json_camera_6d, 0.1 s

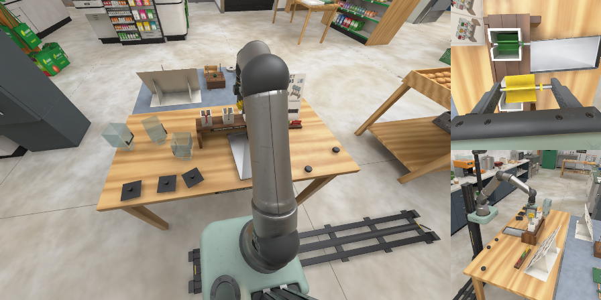R 83 -228 775, 1 60 80, 22 78 -59, 83. Base. Camera 741, 0 -60 -80
{"arm": {"position": [0.083, -0.228, 0.775], "rotation": [0.975, -0.181, 0.130, 0.223, 0.778, -0.588], "gripper": 0.083}, "base": [0.000, 0.000, 0.000]}

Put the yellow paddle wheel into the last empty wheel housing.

{"arm": {"position": [0.036, -0.237, 0.786], "rotation": [0.984, -0.147, 0.104, 0.180, 0.785, -0.593], "gripper": 0.073}, "base": [0.000, 0.000, 0.000]}
